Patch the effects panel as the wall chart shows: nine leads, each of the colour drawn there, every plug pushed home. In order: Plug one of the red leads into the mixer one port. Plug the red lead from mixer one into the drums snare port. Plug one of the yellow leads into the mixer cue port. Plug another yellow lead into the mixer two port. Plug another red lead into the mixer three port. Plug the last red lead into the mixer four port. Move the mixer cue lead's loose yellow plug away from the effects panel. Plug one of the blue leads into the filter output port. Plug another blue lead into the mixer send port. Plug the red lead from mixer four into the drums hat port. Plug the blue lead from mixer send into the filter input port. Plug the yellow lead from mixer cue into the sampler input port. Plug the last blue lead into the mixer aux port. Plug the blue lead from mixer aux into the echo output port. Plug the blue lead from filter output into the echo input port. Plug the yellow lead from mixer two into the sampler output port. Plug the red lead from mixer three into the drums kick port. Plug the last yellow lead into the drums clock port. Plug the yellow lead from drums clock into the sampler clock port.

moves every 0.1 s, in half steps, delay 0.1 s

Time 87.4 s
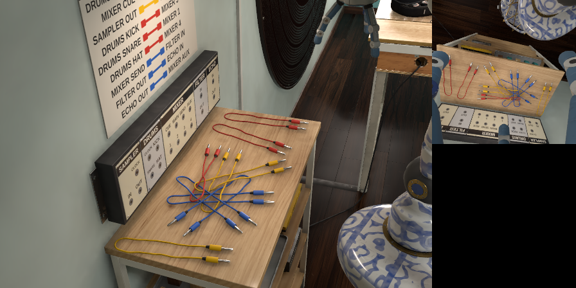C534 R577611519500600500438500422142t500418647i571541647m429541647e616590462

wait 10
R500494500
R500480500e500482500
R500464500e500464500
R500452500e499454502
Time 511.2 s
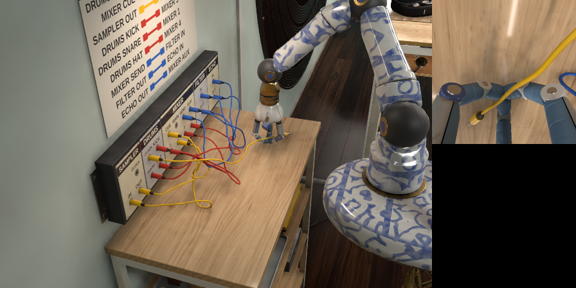C534 R532719575500600500426500567000t500493634i505503636m494503635e595605562

R494516490e497514510
R495512493e502516513
R498508495e501512510
R499504497e498504503
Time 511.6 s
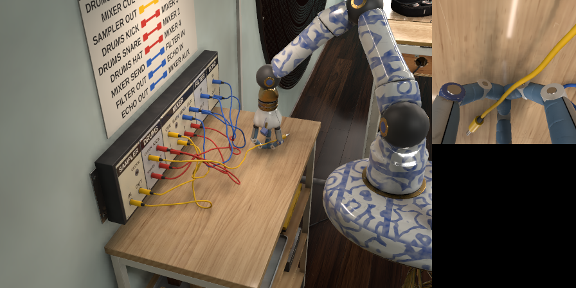C534 R531722573500600501426500567000t500493634i505503636m494503635e593608564

Re499502502
R500502500
hold
hold
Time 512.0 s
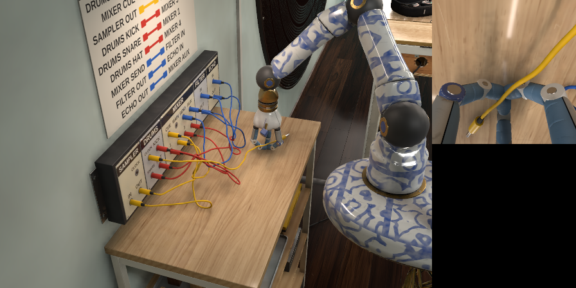C534 R531723573500600501426500567000t500493634i505503636m494503635e593608565

R500498500498500499500
hold
R500500500
hold
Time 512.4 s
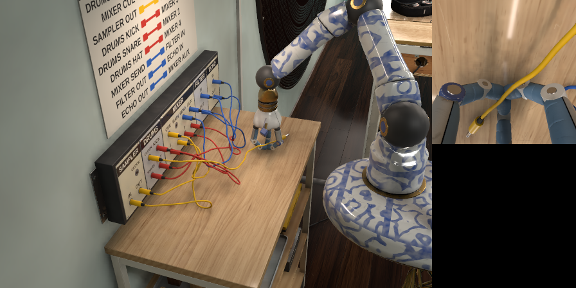C534 R531723573500600500426500567000t500493634i505503636m494503635e593609565

hold
hold
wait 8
Rt500501497i496497495m503498495
Rt500488500i509505497m491506498
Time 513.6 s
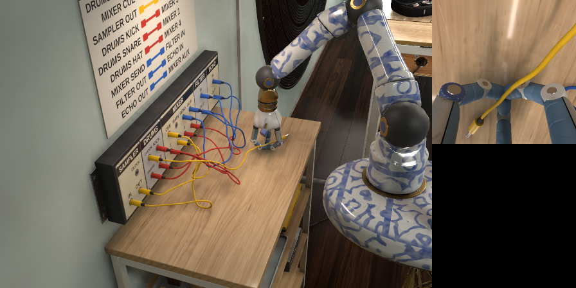C534 R531723573500600500426500567000t500493634i505503636m494503635e593609565

Rt500484498i519511498m482511498
Rt500481501i519511499m482511500
Rt500486501m487507500
Rt500492501
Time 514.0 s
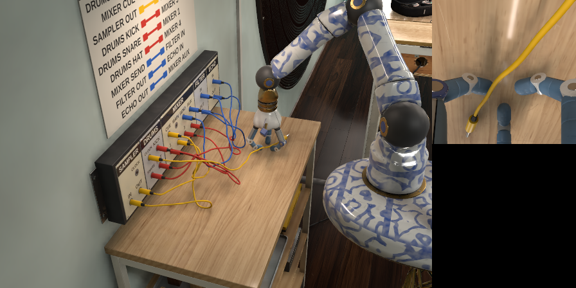C534 R531723573500600500426500567035t500475634i522513633m478513633e593609565

hold
Rt500499499
hold
hold
